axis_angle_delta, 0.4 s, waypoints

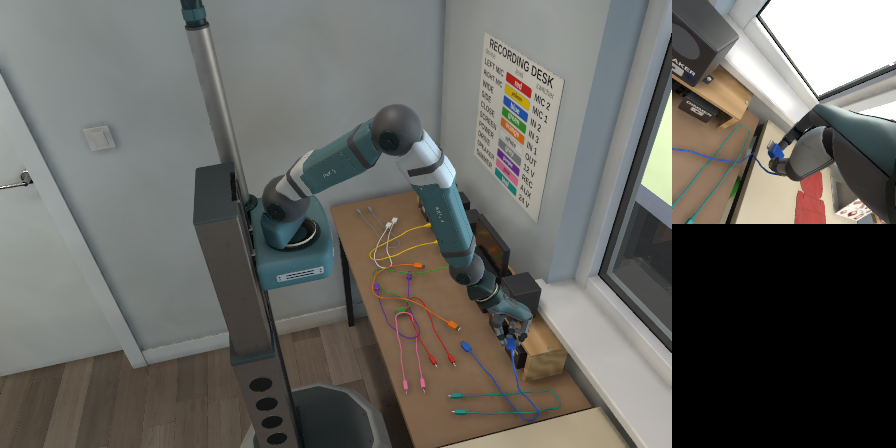R 517 -294 242, -7 -22 -97, 96 -27 0, 7, tips 15 32 124, 15 62 125, 7 45 63. Base. Camera 39 -998 1219, 10 79 -60, 98 -20 -9

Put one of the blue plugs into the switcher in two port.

position: -0.2 -1.8 5.9; rotation: 0.57 -0.07 -0.82 17.1; gripper: 0.0; thumb: 0.1 0.7 -0.2; index: 0.1 -0.8 -0.2; middle: 0.0 0.0 0.0
base: 0.0 0.0 0.0
